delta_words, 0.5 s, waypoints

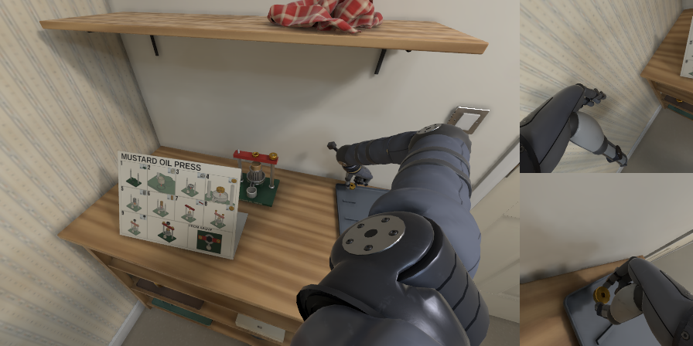R 387 626 642, 0 100 1, 92 0 39, 14, tips 15 26 124, 15 67 126, 6 44 69, -10 40 61, -21 39 55. L -543 241 75, 0 100 0, 73 0 -68, 96, tips 15 12 123, 21 -106 124, 4 -106 125, -13 -107 122, -28 -104 102. Base. Head -47 41. Camera 669, 0 66 75, 100 0 0

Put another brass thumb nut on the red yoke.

R left 85 up 78 away 10 ccw 28 close 14t501512497i501488497m500500496r500501497l500501497 L near 1 B500500500 E501500
